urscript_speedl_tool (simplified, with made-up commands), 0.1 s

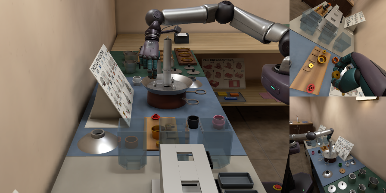R 31 417 1220, -1 100 0, -18 0 -98, 18, tips 15 30 124, 24 62 125, 7 63 125, -10 42 56, -22 42 51. Base. Camera 642, 0 39 92, 100 1 0

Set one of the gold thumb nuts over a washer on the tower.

speedl(in_tool([-0.004, -0.011, -0.013, 0.00, 0.00, 0.00]), a=5)
rq_move(248)
set_thumb([0.000, 0.000, 0.000])
set_index([0.000, 0.000, 0.000])
set_middle([0.000, 0.000, 0.000])
set_ring([0.000, 0.000, 0.000])
set_little([0.000, 0.000, 0.000])
set_base([0.000, 0.000, 0.00])
